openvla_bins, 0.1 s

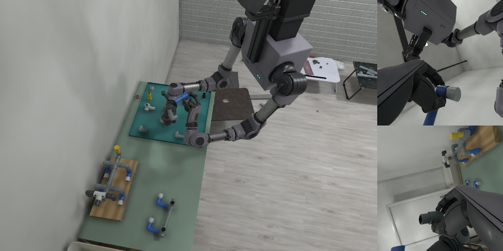R -92 -44 1334, 38 22 -90, -54 84 -3, 27, tips 15 23 124, 22 64 125, 5 66 125, -12 43 56, -28 40 51. L -9 -151 1322, -55 -82 17, -72 57 40, 26, tips 10 -27 123, 22 -65 126, 5 -71 127, -12 -43 55, -28 -41 51. Base. Camera 1428, 3 -57 -82

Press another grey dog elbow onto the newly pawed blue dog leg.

124 121 115 116 137 112 33 128 128 128 128 128 128 128 128 128 128 128 128 128 128 128 127 129 122 137 120 128 29 128 128 128 128 128 128 128 128 128 128 128 128 128 128 128 128 128 128
